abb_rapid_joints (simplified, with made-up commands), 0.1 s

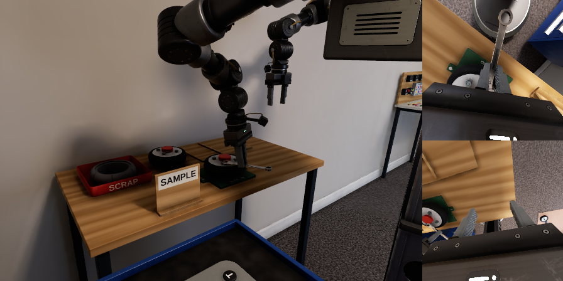R joints 95 44 -116 118 -68 -7 -3, 440 -300 1066, 0 0 -100, -26 -96 0, 70. L joints 70 9 -112 94 -63 -11 0, 379 59 918, -17 -7 -98, -13 99 -5, 13. Torso joints 945. Base. Camera -46 770 1255, 59 -75 -30, -79 -62 1
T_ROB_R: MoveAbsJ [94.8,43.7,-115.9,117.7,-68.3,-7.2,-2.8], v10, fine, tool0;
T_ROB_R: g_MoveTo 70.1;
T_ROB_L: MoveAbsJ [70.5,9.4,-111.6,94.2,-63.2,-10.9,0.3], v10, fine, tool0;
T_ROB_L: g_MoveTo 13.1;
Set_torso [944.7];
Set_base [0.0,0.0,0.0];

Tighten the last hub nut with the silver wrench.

T_ROB_L: MoveAbsJ [70.7,9.6,-111.5,93.2,-63.1,-10.2,-0.8], v60, fine, tool0;
T_ROB_L: g_MoveTo 0.5;
